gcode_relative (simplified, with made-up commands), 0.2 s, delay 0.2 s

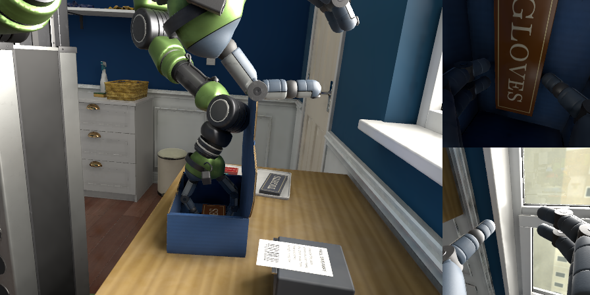R 614 -249 388, 89 34 -31, 29 12 95, 50, tips 0 -34 146, 12 32 147, -12 32 147. L 390 57 28, 19 8 -98, -91 -35 -21, 61, tips 0 40 145, 12 -38 147, -12 -38 146. Base. Camera 646 -591 378, -34 90 -27, 93 37 6

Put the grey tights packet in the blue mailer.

T1 G91 G1 X0.0 Y0.0 Z0.0 A0.0 B0.0 C0.0 S49.9
T2 G91 G1 X0.0 Y5.7 Z38.4 A0.6 B-1.7 C-0.3 S63.3
T2 M100 (thumb) 0.0 2.0 -0.4
T2 M100 (index) 0.0 -1.8 0.0
T2 M100 (middle) 0.0 -1.8 0.0
